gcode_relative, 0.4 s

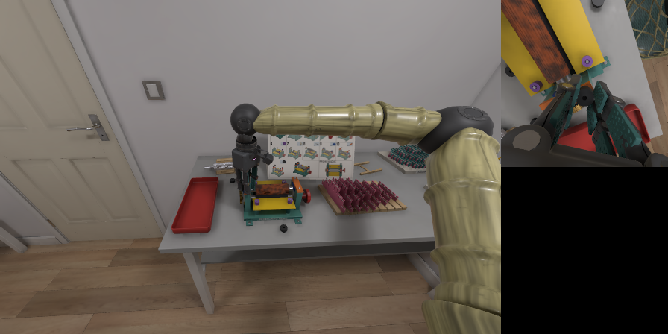R 592 -9 135, 0 0 -100, -74 67 0, 20. Base. Camera 139 -3 511, 83 -3 -55, -4 -100 0

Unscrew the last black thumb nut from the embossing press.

G91 G1 X0.0 Y0.0 Z0.0 A0.0 B0.0 C11.0 S0.0
